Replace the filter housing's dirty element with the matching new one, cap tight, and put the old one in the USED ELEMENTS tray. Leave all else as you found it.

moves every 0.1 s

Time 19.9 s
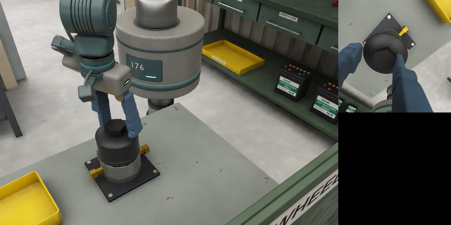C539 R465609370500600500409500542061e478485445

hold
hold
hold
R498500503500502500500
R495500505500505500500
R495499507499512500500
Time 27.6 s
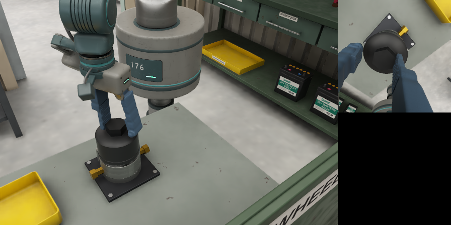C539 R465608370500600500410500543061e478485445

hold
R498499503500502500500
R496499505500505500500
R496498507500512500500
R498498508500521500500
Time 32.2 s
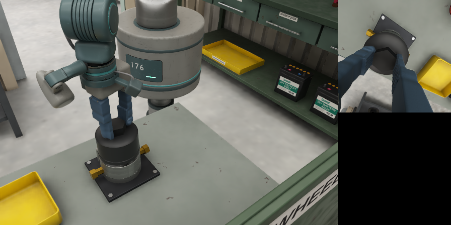C539 R467609364500600499443499418038e479488442

R508498499501449499500
R509498501501446499500
R509498503501445499500
R509498505501445499500
R508498506501445499500
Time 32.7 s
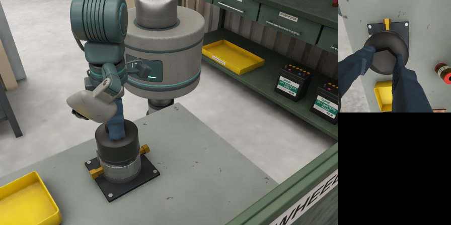C539 R472609364500600499536499407038e481488441

R507498508501445499500
R506498509501446499500
R504498510501446500500
R502498511501445500500
R500498511501445500500
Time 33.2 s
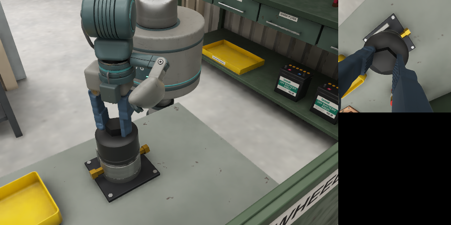C539 R475609367500600499595500470038e482486443

R499498511501445500500
R497498511501445500500
R495497510501445500500
R493497509501446500500
R492497508501446500500
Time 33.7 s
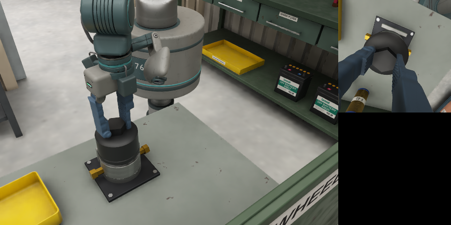C539 R473609372500600499570500571038e482484446

R491498507500445500500
R491498505500445500500
R490497503500445501500
R490497501500445501500
R491497499500445500500
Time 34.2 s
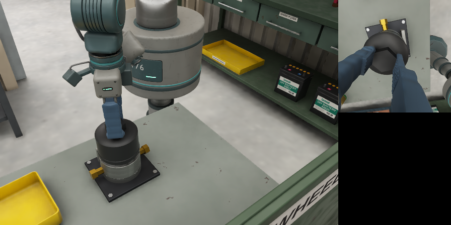C539 R469609373500600499478501598038e479484447

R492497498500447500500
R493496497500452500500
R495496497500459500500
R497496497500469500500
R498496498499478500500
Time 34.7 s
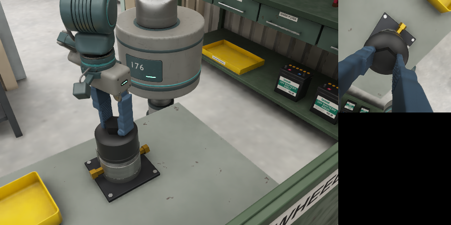C539 R466608371500600501415500552038e478485445

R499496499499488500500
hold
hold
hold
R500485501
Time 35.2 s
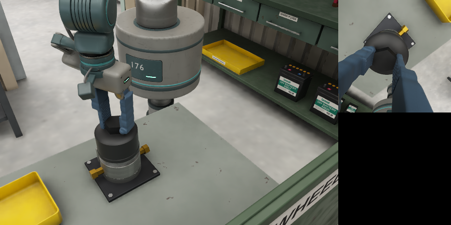C539 R466607371500600500410500543038e478485445

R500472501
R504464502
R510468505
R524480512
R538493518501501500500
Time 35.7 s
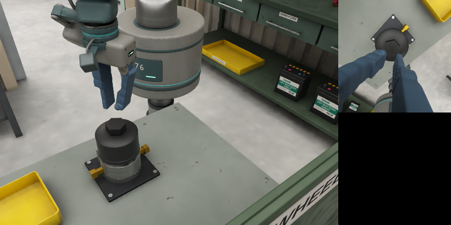C539 R469594371500600499410500543018e481478453

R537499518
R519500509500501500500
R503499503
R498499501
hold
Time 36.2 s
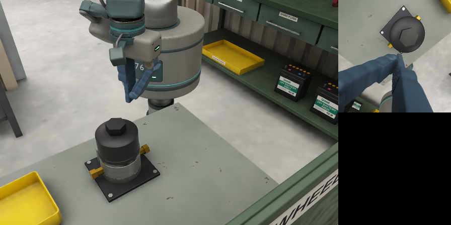C539 R480594376500600500410500544000e485476455

hold
R500498502500500500540
R499499501500500500540
R499499501500500500540
R499499501500500500540
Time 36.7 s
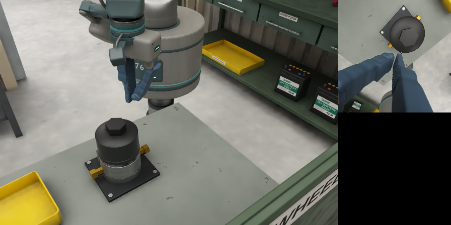C539 R480594377500600500410500544014e485476455

R500498502500500500540
R500498502500500500522
hold
hold
R496501500
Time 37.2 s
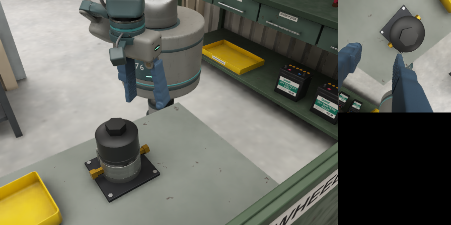C539 R480594377500600500410500544062e485476455

R487505497
R478509493
R472511491
R472511492499501500500
R476512494
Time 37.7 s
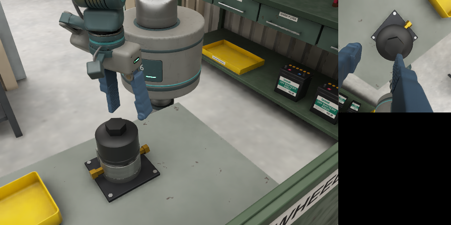C539 R469599373500600500410500545062e480480450

R483513496499501500494
R491515497
R498514498500500500490
R501512499
R502509500500500500495
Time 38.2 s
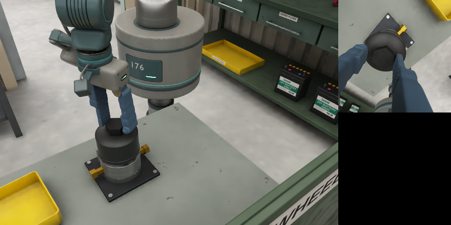C539 R465606371500600500411500545052e478485446

R502509501
R502507501
R501503501
hold
hold
R500502501500500500460
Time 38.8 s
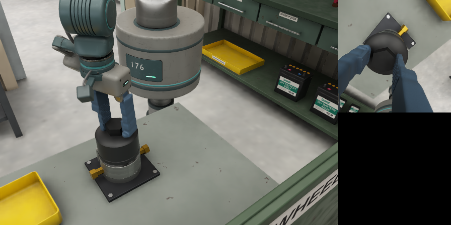C539 R465609371500600500411500545047e478486444

R500502501500500500460
R501502501500500500460
R500502501500500500490
R500502501500500499490
R500502501500500499490
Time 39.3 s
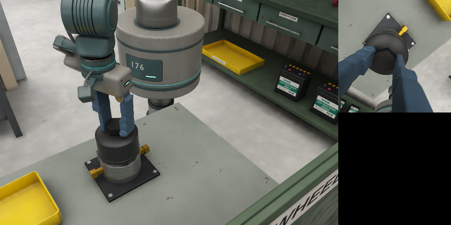C539 R466609371499600500411499545039e478486444

hold
hold
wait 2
R500500501500498499500
R500498500500496499500
R500496500500495499500
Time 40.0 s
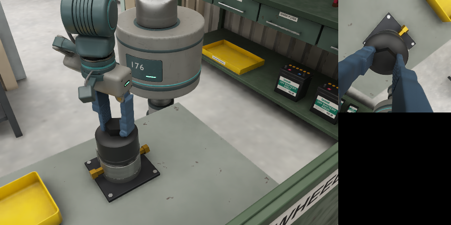C539 R466609370499600500410499544038e478486444

R500495500500494499500
hold
R499494500
hold
hold
R500497501499498500522
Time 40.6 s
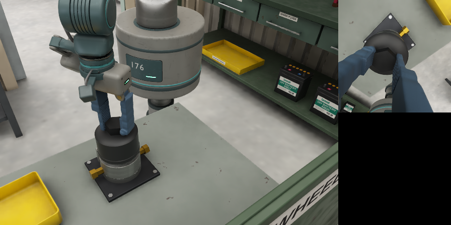C539 R466608370500600500408500539038e478486445

hold
hold
hold
hold
hold
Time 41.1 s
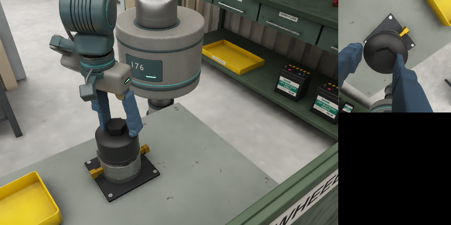C539 R466608370500600500408500539061e478485445

R499498502500501499500
R496496503500503500500
R495496505500507500500
R496497507500514500500
R499498508500524500500
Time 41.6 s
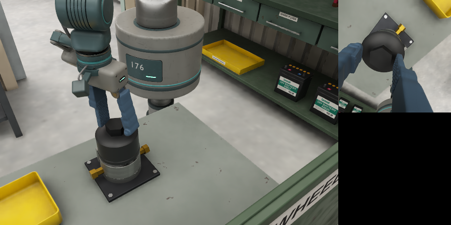C539 R464607371500600500413500549061e477484446

R503498509500535500500
R507498509500542500500
R510498508500547500500
R511499507501549500500
R512499505501550500500
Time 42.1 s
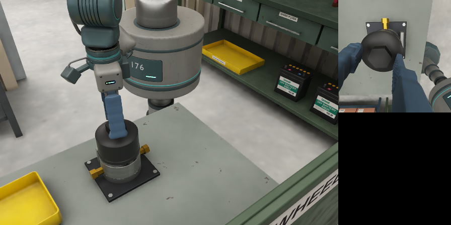C539 R468607375500600500479500598061e479482448

R512499502500551500500
R512499500500551500500
R512499498500549500500
R510499496500546500500
R507499496500539500500
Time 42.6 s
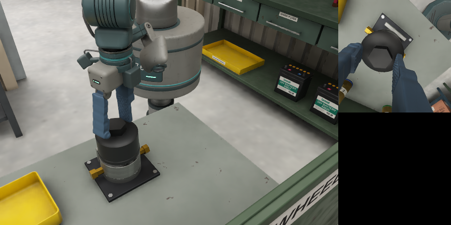C539 R474607374500600500555500583061e482482448

R503499495500530500500
R500501495500520500490
R497504495500511500500
R496504497500504500460
R497501499500501500460
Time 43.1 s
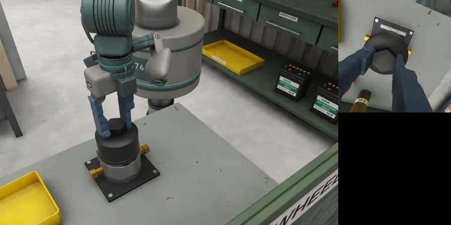C539 R474609371500600500580500560039e482485445

R499499501499500500462
hold
hold
hold
R499497502500496500500
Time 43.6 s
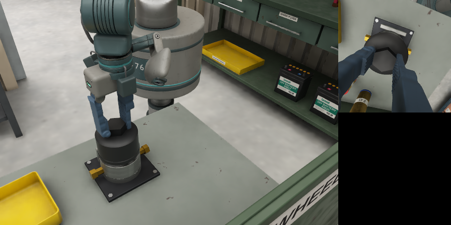C539 R474609371500600500579500561038e482485445

R499495502500492500500
R498494503499488500500
R498495503499485500500
R497496503500483500500
R497496502500484500500
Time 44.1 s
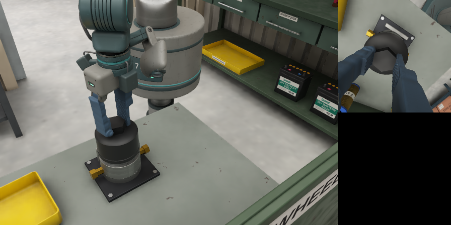C539 R473607372500600500564500577038e482484446

R498497502500490500500
R499497502
hold
hold
R500486501
R500475501
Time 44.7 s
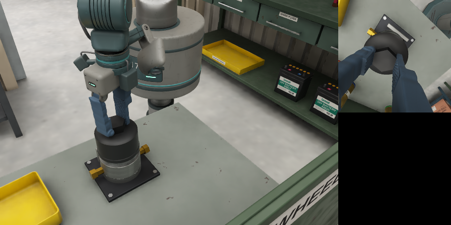C539 R473606372500600500557500582038e481483447

R500467502
R502469503
R511475506
R522483511
R535492517
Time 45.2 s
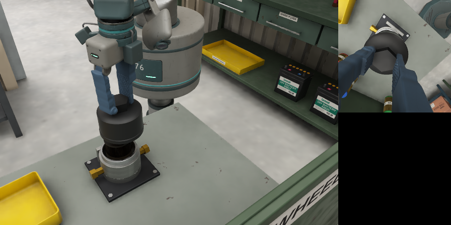C539 R476593374500600500557500582038e484477454

R544498521
R548502523
R548504523
R544513521
R539523519
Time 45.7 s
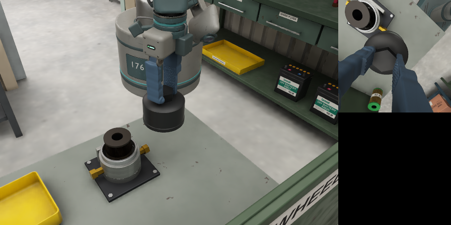C539 R501595385500600500557500582038e494473460

R527536514
R515544508
R505547504
R500543502
R499533502
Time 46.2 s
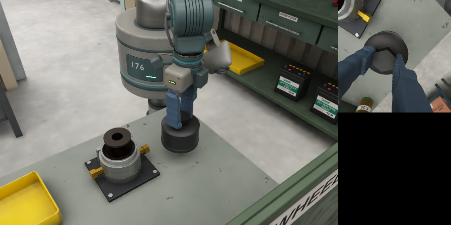C539 R510616388500600501557499582038e500481449

R499522502
R499514502
R499510502
R499506501
R500501501
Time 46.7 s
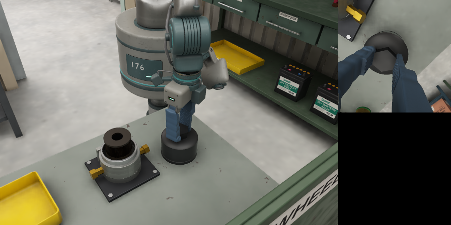C539 R509627388500600500557500582038e500486444

hold
hold
R499499501500500500520
hold
hold
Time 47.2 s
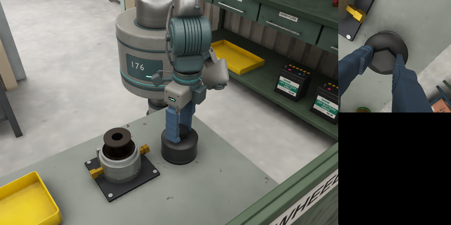C539 R510627388500600500557500582052e501486444

hold
R500494502
R501485503
R498474503
R491465500
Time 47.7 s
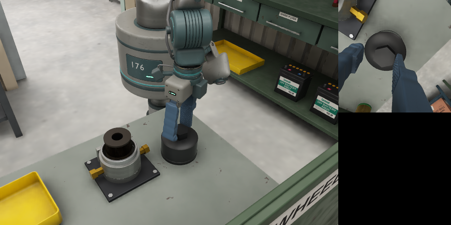C539 R510622389500600500557500582059e500483448

R479465495500499500507
R466473489500497500500
R456484485500496500513
R452491483500496500500
R452495483500497500506
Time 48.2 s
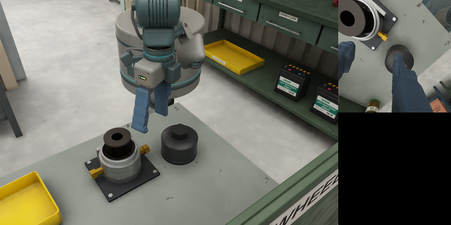C539 R492610383501600500553500585072e490479451

R453496484500497500500
R461502487500497501500
R474511492499498501500
R487518496
R495520498
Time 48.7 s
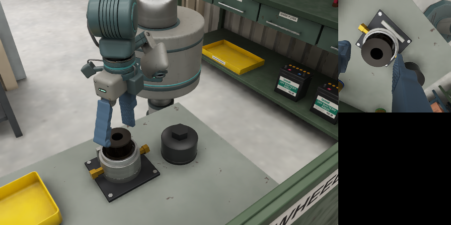C539 R475614376501600500550500587078e482484446

R498518498500500501497
R498515498
R498509498
hold
R499500500
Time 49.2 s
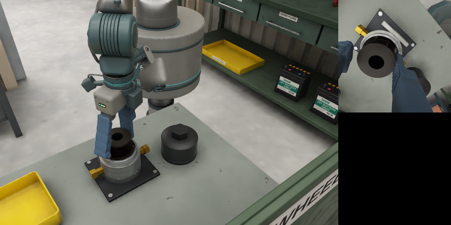C539 R474621375500600500550500587075e481488441

hold
R499499500500500499460
R499499500500500499460
R499499500499500500460
R499499501499500500490
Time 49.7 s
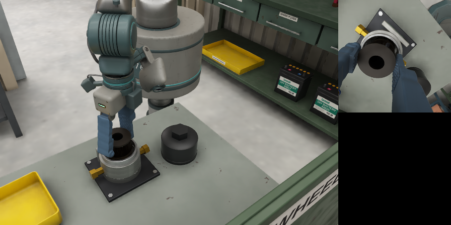C539 R474621375500600500550500587063e481488441

R499499501500500500490
R499499501500500500490
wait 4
R502497499500511500500
R505496497500524500500
R507494494500539501500
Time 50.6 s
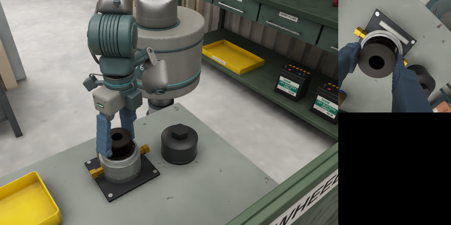C539 R475621374501600501562499578063e482489441

R508492491499549501500
R507492488499556501500
R504492486499560502500
R500492485499561502500
R497489485499561502500
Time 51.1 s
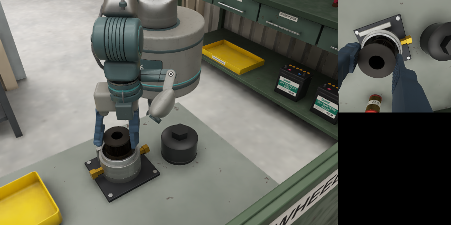C539 R478619367501600501600499491063e483491438

R493490487499560502500
R491491488499560502500
R489492490499558502500
R487492493500555502500
R489493496500544502500
